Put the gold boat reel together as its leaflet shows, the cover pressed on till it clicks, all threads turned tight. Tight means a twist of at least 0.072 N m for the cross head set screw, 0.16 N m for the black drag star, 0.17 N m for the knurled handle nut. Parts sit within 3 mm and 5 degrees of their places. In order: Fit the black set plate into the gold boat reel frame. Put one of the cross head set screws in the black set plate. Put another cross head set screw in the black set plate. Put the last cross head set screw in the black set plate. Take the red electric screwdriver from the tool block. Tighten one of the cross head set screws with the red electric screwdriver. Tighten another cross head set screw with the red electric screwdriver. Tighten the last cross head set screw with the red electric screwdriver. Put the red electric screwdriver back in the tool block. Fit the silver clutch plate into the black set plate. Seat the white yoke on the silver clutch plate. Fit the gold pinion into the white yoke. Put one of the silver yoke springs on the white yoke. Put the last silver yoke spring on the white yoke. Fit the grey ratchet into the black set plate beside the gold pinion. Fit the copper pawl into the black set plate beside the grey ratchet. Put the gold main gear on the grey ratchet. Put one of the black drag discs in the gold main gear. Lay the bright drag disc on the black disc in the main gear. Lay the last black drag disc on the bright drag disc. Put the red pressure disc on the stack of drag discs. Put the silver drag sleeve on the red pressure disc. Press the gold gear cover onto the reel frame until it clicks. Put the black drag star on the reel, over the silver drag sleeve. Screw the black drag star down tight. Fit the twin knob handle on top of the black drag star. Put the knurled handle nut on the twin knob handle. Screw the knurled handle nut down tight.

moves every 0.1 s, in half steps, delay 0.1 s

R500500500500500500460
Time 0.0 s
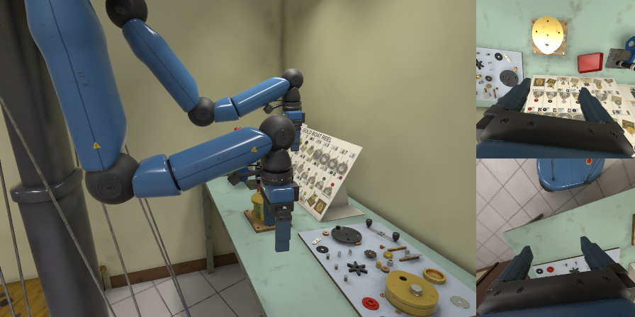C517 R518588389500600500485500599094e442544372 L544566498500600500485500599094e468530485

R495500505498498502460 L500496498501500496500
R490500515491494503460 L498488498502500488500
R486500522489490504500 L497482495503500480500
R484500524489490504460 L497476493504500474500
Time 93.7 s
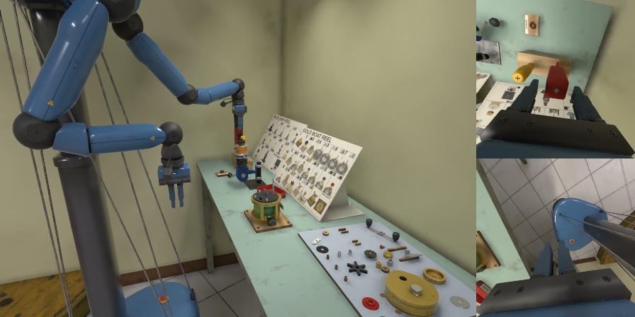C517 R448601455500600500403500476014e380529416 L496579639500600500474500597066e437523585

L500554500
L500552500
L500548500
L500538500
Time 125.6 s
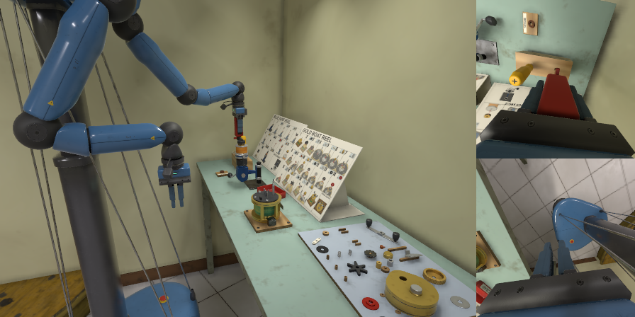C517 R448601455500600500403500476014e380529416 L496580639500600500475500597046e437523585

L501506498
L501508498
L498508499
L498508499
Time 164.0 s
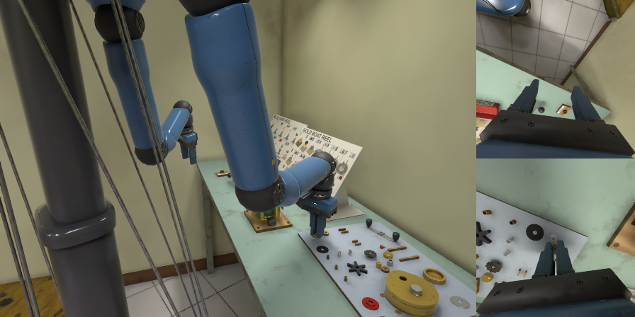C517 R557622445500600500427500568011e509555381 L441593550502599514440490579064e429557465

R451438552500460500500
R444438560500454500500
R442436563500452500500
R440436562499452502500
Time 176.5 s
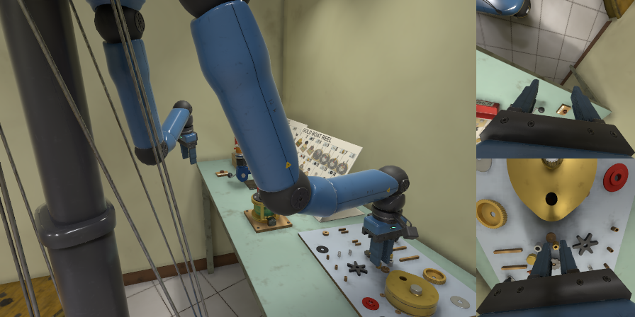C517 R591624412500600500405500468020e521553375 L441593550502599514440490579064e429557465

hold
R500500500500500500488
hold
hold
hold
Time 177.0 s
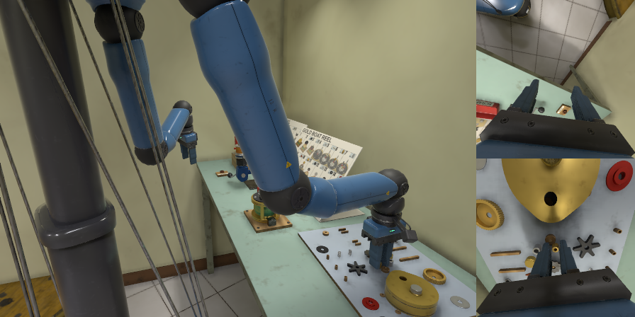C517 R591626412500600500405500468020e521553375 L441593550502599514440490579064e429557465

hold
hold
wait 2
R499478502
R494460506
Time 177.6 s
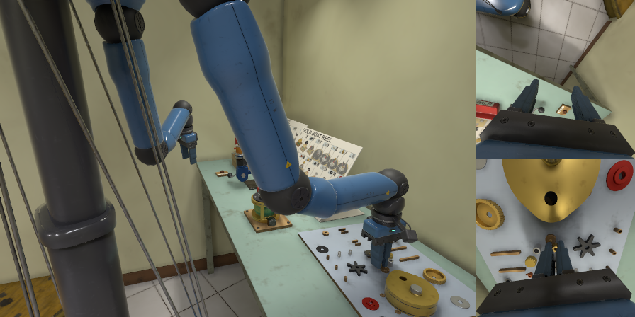C517 R591625412500600500405500468011e521553375 L441593550502599514440490579064e429557465

R480460518
R464464534
R450466550
R442468559
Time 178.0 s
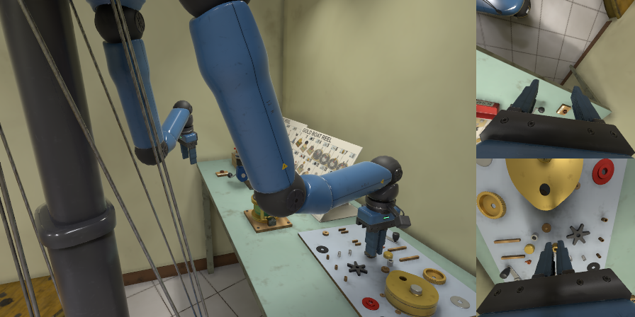C517 R585616418500600500405500468011e516555375 L441593550502599514440490579064e429557465

R437468565499502502500
R432466569
R432466569
R432466569
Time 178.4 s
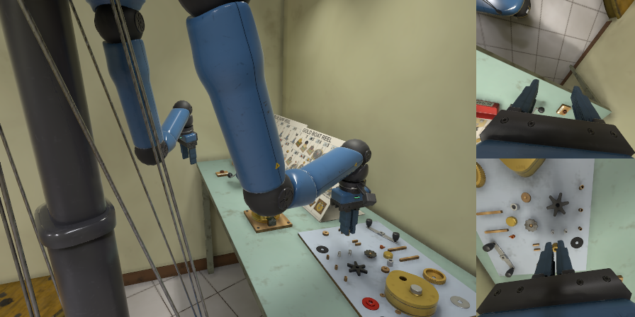C517 R572610430500600499405500469011e513555378 L441593550502599514440490579064e429557465

R432466569502502501500
R432466569
R432464569
R432464569
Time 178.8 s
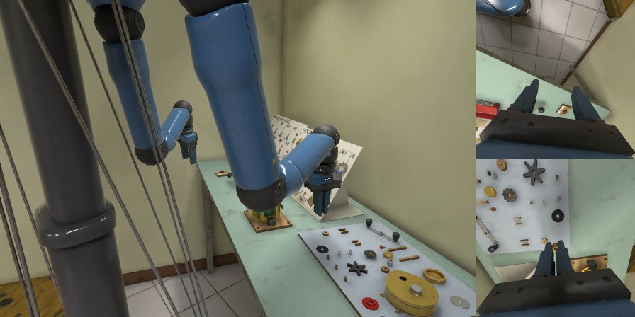C517 R557602446500600500405500470011e509555382 L441593550502599514440490579064e429557465

R432466569500502500500
R432466569
R433466567
R433466567
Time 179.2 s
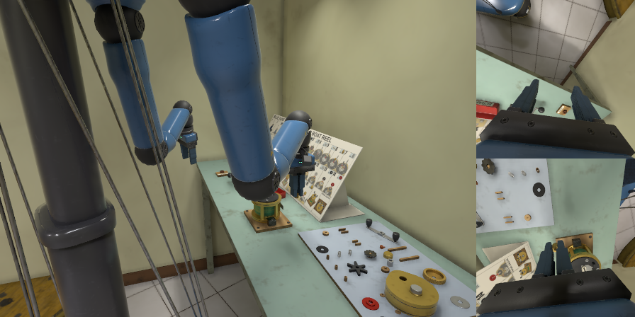C517 R540594463501600500404501471011e507552393 L441593550502599514440490579064e429557465

R438468563
R443472557
R451478548
R461486539501502503500
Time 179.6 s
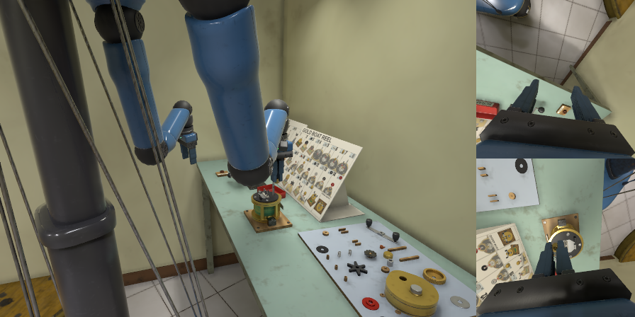C517 R528588475501600500404501471011e505548401 L441593550502599514440490579064e429557465

R471504529
R482522519500500500500
R490538508
R496544502
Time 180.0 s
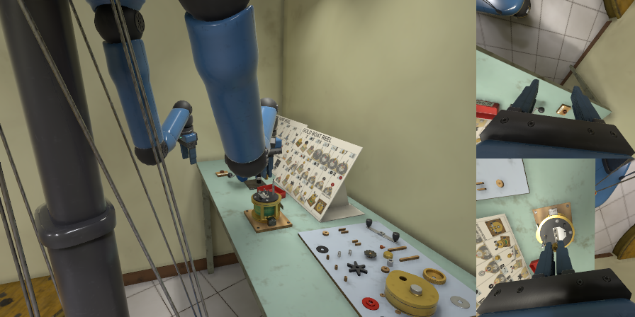C517 R521590483500600499404500472011e503546406 L441593550502599514440490579064e429557465

R500540500
R501528498
hold
R500502500
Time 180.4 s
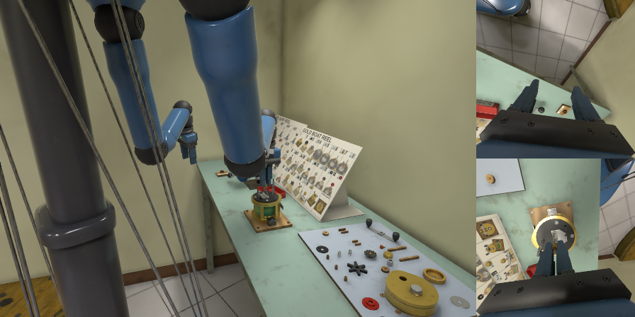C517 R520597483500600499404500472011e503546406 L441593550502599514440490579064e429557465

hold
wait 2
R500500500
R500502500
R500504500
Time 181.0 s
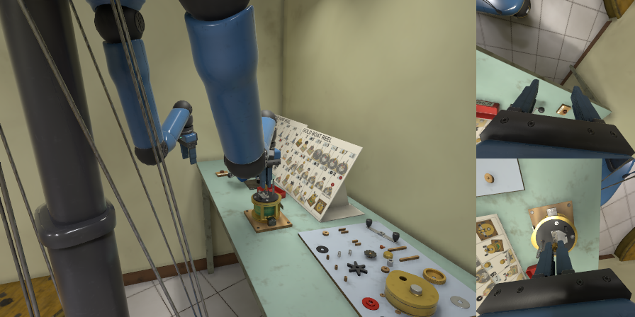C517 R520598483500600500404500472011e503546405 L441593550502599514440490579064e429557465

R500508500
R500510500
R500500500
hold
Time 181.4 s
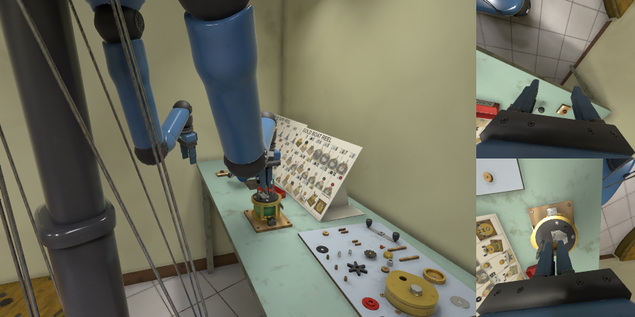C517 R520598483500600500404500472011e503546406 L441593550502599515440490579064e429557465

hold
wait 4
R501500498
hold
R500502500
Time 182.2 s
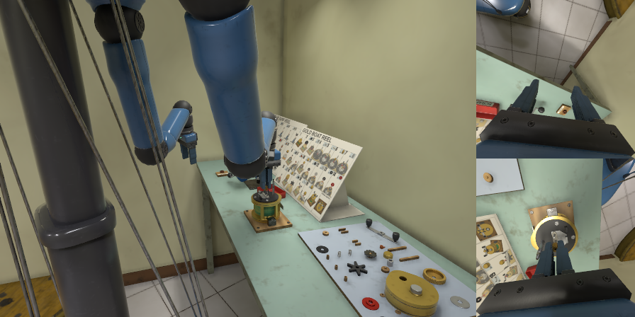C517 R521599483500600500404500472011e503546405 L441593550502599514440490579064e429557465

hold
R498500499
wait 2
R501500498
hold
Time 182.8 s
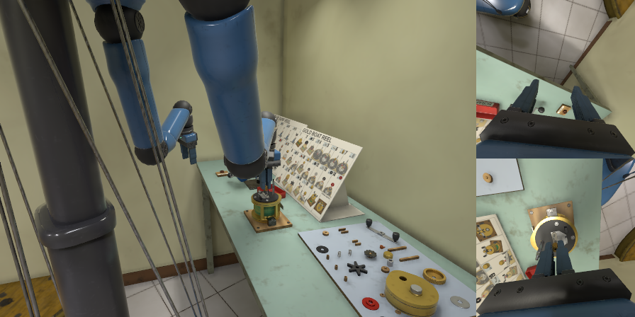C517 R520599483500600500404500472011e503547405 L441593550502599514440490579064e429557465

hold
R502498501
hold
R501500503
hold
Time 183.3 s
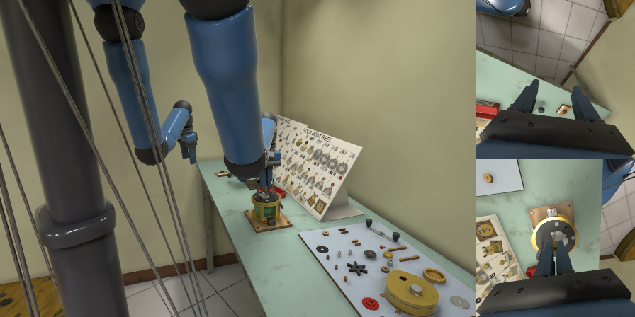C517 R521599483500600499404500472011e503546405 L441593550502599514440490579064e429557465

R499500502
R497498501
R498498499
R498500496
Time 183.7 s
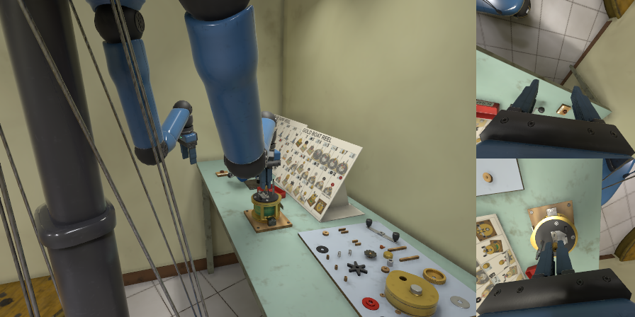C517 R520599483500600500404500472011e503546405 L441593550502599514440490579064e429557465

R500500496
R502500497
R503504499
R502508501
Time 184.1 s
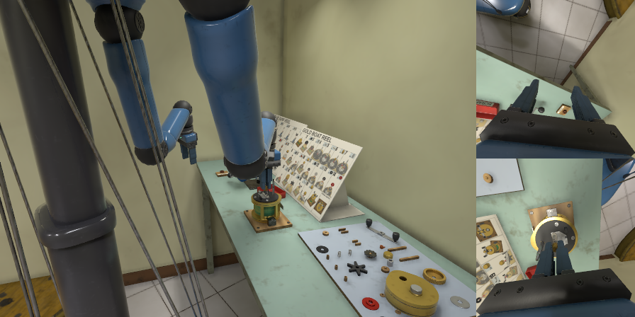C517 R520599482500600500404500472010e503547405 L441593550502599514440490579064e429557465

R499510502
R499510502
R500508500
R500508500
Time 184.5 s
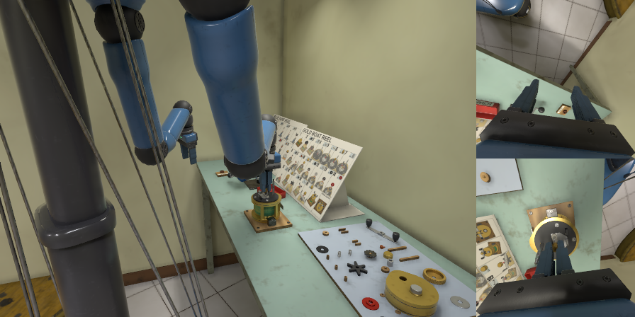C517 R521601483500600500404500472010e503547405 L441593550502599514440490579064e429557465

R500510500
R500510500
hold
R499502502
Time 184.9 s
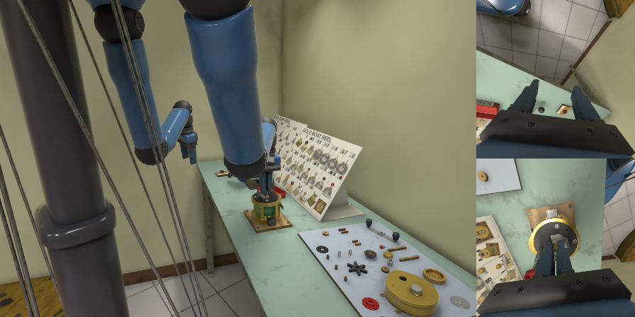C517 R521603482500600500404500472010e503547405 L441593550502599514440490579064e429557465

hold
hold
R500500500
hold
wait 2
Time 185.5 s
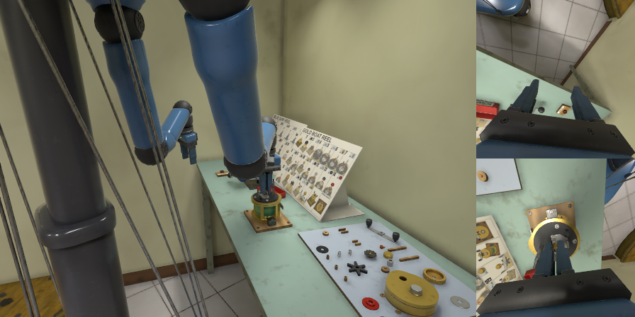C517 R521603482500600500404500472010e503547405 L441593550502599514440490579064e429557465

hold
hold
hold
hold
R500500500500500500507
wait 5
R500496500
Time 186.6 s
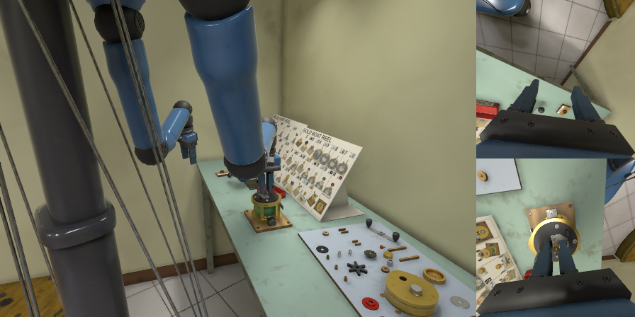C517 R521603483500600500404500472017e503547405 L441593550502599514440490579064e429557465

R500480500
R499460502
R500448500
R501442498
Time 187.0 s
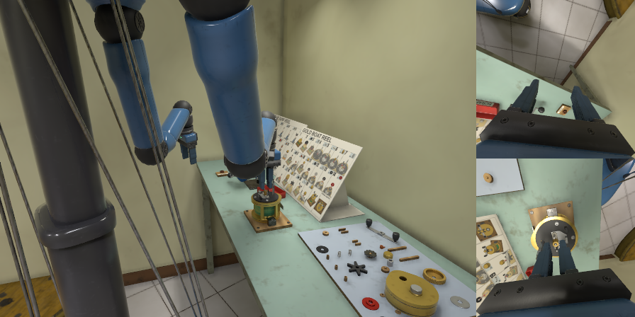C517 R521597483500600500404500472017e503547405 L441593550502599514440490579064e429557465

R508450491
R517466482500500500514
R529486471
R539504461
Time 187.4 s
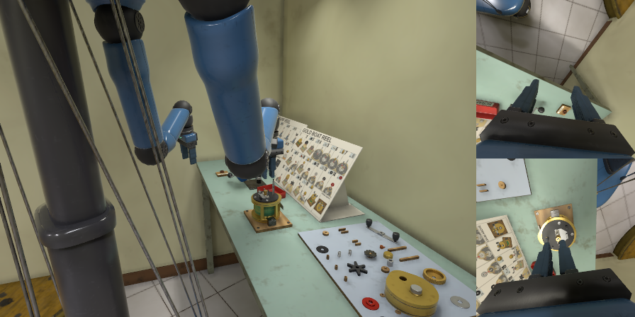C517 R523587480500600500404500472017e504547405 L441593550502599514440490579064e429557465

R551516449
R560524440500498500500
R566530435
R567536433
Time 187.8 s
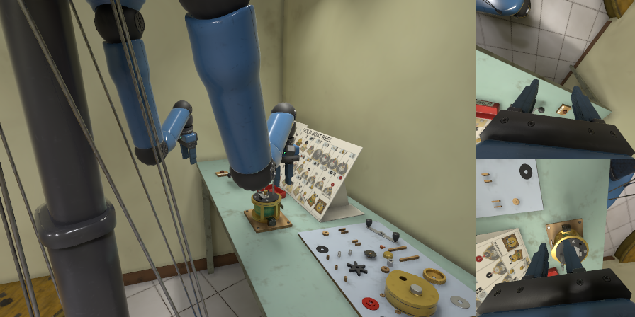C517 R537592466500600500404500471031e507551394 L441593550502599514440490579064e429557465

R567538433500498500500
R567536433
R567536433
R567538433498498499500
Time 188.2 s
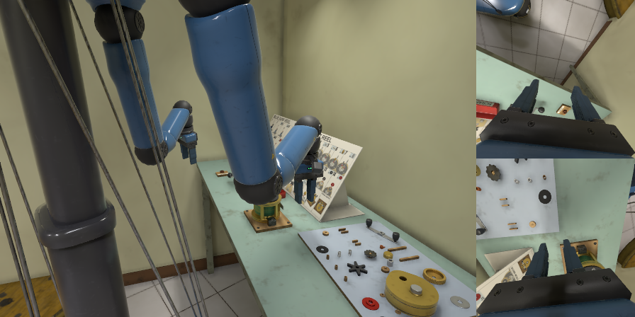C517 R551600453499600501405500470031e509554387 L441593550502599514440490579064e429557465

R567538433
R567538433
R562534437
R556530445
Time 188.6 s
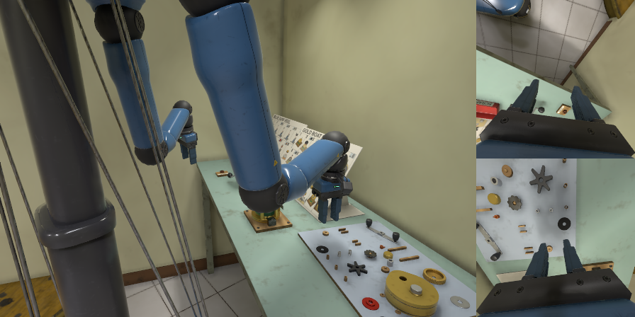C517 R566609438499600500405499469031e511555380 L441593550502599514440490579064e429557465

R546528453
R537524464499498497500
R525524477
R512522488
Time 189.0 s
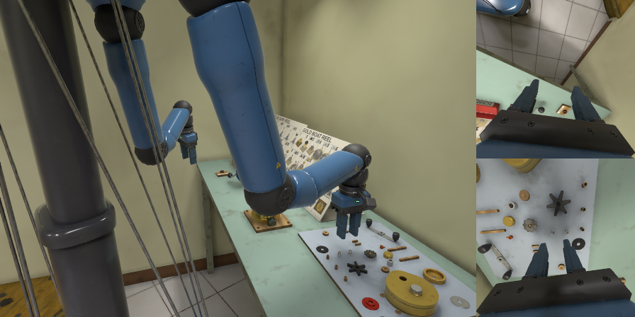C517 R575615428500600500405500468031e514555378 L441593550502599514440490579064e429557465

R505514496500500500500
hold
hold
hold
hold
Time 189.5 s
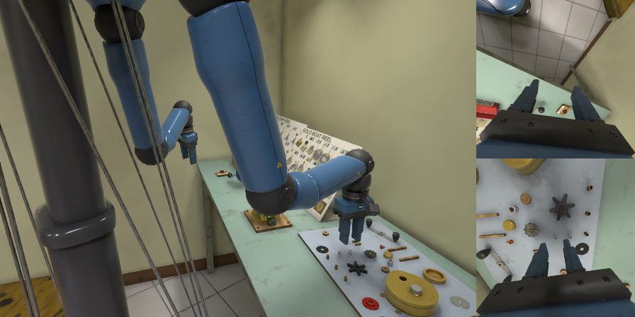C517 R576617428500600500405500468031e514555377 L441593550502599514440490579064e429557465

R498510499500500500486
R498522499
R500528500
R502526501
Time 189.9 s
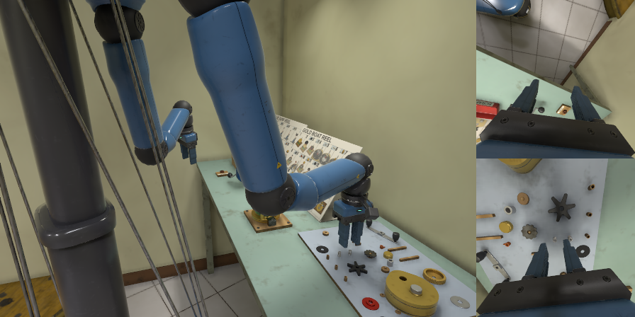C517 R576621427500600500405500468028e514555377 L441593550502599514440490579064e429557465

R500524500
R498520499
R498510499
R500502500
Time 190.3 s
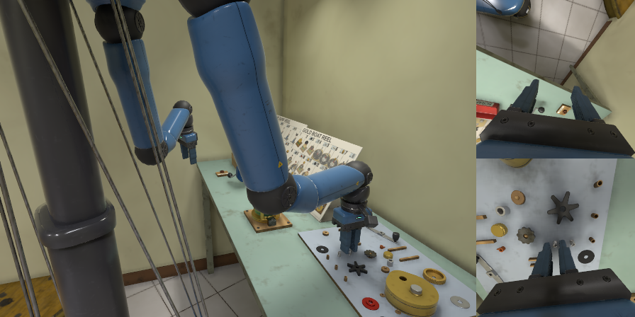C517 R576626427500600500405500468017e515555378 L441593550502599514440490579064e429557465

hold
R500500500500500500489
hold
hold
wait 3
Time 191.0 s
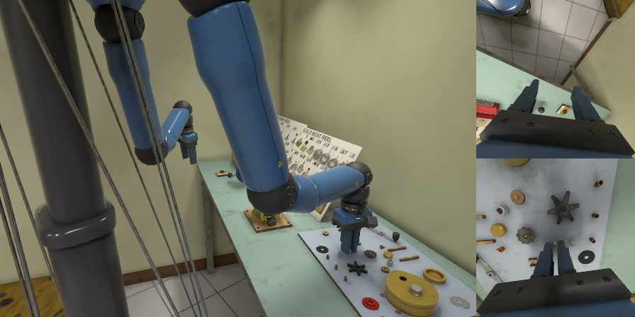C517 R576626428500600500405500468008e515554378 L441593550502599514440490579064e429557465

hold
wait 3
R497478501
R494458506
R480454523
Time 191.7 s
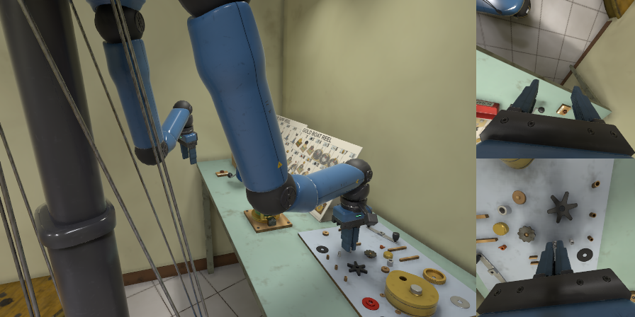C517 R576623428500600500405500468008e514555378 L441593550502599514440490579064e429557465

R463456539500502500500
R448456553
R439458564
R436456569
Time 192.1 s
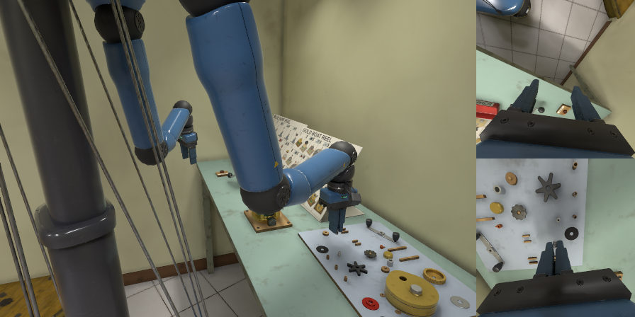C517 R567613437500600500405500469008e512555379 L441593550502599514440490579064e429557465

R436454569
R434454568502502501500
R433454570
R433456570
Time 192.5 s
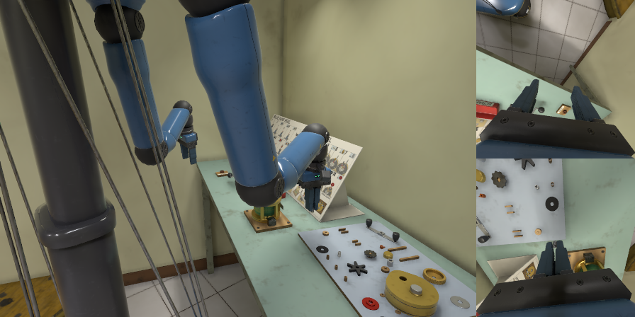C517 R552603453501600500405501470008e509554385 L441593550502599514440490579064e429557465

R433454570499502502500
R433454570
R433456570
R433460570
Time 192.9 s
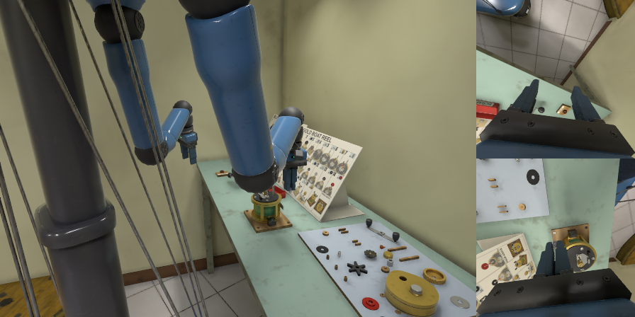C517 R537592469500600500404500471008e508551395 L441593550502599514440490579064e429557465

R433468570502502501500
R438486566
R446508556
R464530537
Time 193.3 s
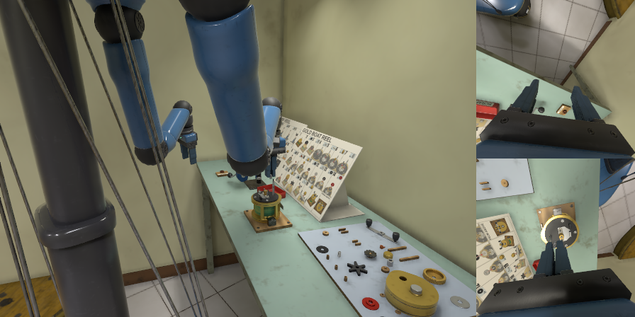C517 R523588484500600500404500472008e505545407 L441593550502599514440490579064e429557465

R483544518
R493540508
R497528501
hold
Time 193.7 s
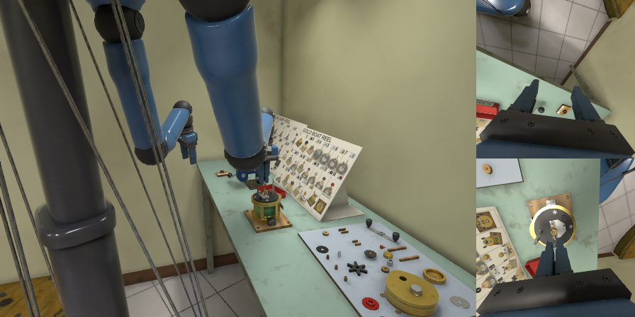C517 R519596488500600500404500472008e503544410 L441593550502599514440490579064e429557465

R500504500
hold
hold
hold
R501500498
